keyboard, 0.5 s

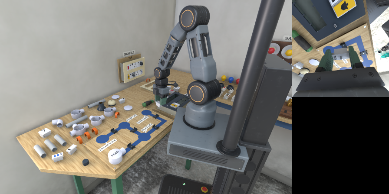R 91 513 927, -1 100 0, 52 0 -85, 45. Base. Camera 626, 0 46 89, 100 0 0

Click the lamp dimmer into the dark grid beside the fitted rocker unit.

> d106 f1 w56 q15 x13
